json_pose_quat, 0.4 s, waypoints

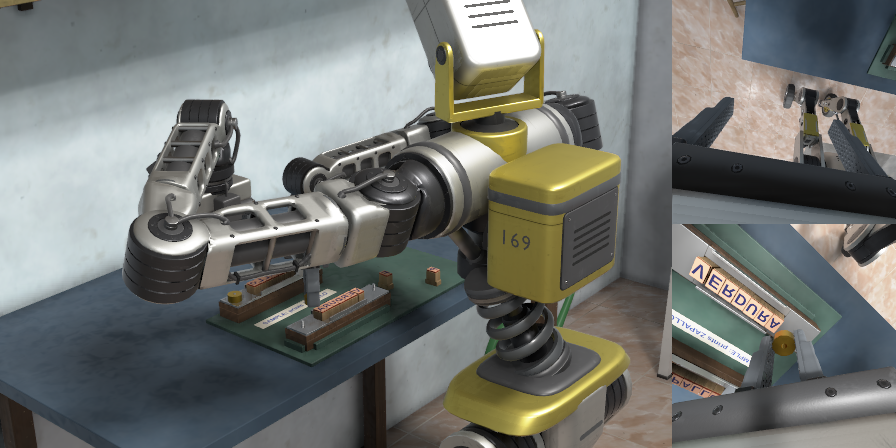R 396 -2 88, 0 0 -100, -78 62 0, 24. L 287 295 272, 0 0 -100, 0 -100 0, 110. Base. Camera -811 1214 895, 64 -68 -37, -74 -68 -3
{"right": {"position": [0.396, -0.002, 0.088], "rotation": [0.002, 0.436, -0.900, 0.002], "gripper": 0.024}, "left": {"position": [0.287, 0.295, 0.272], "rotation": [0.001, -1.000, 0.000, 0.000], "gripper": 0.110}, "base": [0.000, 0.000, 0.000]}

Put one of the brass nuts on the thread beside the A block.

{"right": {"position": [0.398, 0.035, 0.083], "rotation": [0.000, 0.494, -0.869, 0.000], "gripper": 0.000}, "left": {"rotation": [0.000, -1.000, 0.000, 0.000]}}
